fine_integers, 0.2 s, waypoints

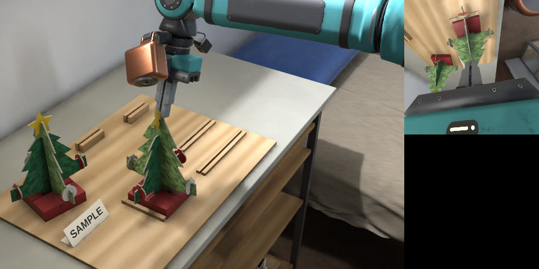R 632 52 227, 3 33 -94, -100 8 0, 3. Camera 134 877 842, 36 -73 -57, -89 -45 1
63203,5176,22664,-19490,21104,3303,254

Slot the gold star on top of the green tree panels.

63260,5139,21103,-19230,20976,3634,29
